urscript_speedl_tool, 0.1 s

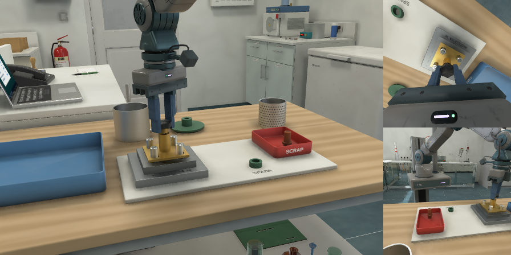R -67 222 701, 0 100 0, -66 0 -75, 30. Base. Camera 333, -1 31 95, 100 3 0

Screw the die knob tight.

speedl(in_tool([0.000, 0.000, 0.000, 0.00, 0.00, 0.00]), a=5)
rq_move(153)
set_base([0.000, 0.000, 0.00])
